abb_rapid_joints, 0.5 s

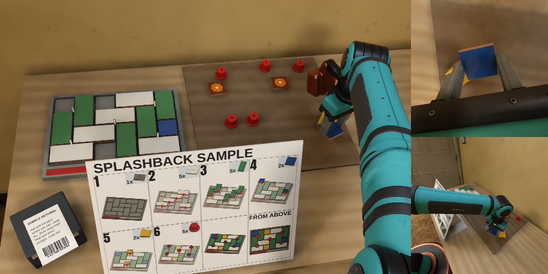R joints 32 3 103 0 73 -43, 585 -332 93, 0 -1 -100, -19 98 -1, 49. Base. Camera 111 231 884, 54 -24 -81, -32 -95 6
MoveAbsJ [32.1,3.2,103.2,-0.4,73.4,-43.2], vmax, fine, tool0;
g_MoveTo 49.1;
Set_base [0.0,0.0,0.0];

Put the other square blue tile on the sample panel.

MoveAbsJ [16.8,3.3,102.8,-0.7,73.0,-23.0], vmax, fine, tool0;
g_MoveTo 40.1;
Set_base [0.0,-0.1,0.0];
